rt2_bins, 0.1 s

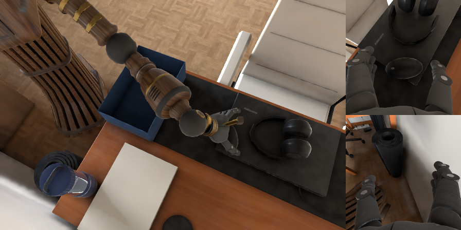R 256 -278 -3, 71 32 -63, 47 -88 9, 126, tips 0 -75 145, 23 74 147, 0 74 147, -23 74 147. L 657 680 101, 10 64 -76, 95 -28 -11, 126, tips 0 74 145, 23 -72 147, 0 -72 147, -23 -72 147. Camera 827 432 891, -36 8 -93, 34 94 -5

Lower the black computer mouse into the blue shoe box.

0 128 128 128 128 128 128 0 128 128 128 128 128 128 128 128 128 128 128 128 128 128 128 128 128 121 17 128 121 128 128 134 128 128 134 128 128 134 128
